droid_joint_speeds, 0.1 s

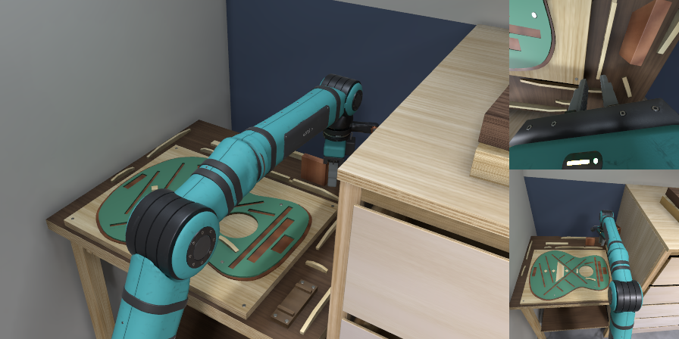R joints 22 24 69 0 87 66, 838 -312 47, -1 0 -100, 100 4 -1, 24. Camera -284 -397 822, 80 20 -56, 23 -97 -2

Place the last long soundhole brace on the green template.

[0.06, 0.41, -0.58, 0.00, 0.17, -0.48, 0.78]
